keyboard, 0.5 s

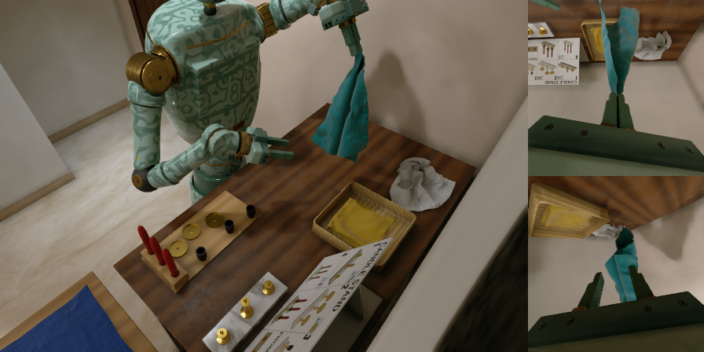R 52 652 739, 92 34 19, -20 -1 98, 45. L 222 384 807, 38 83 -42, 83 -10 55, 2. Base. Camera 897, -2 72 69, 100 2 0

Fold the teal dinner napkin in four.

R> a1 f2 w3 e3 l1 L> d5 r2 s2 q21 x2
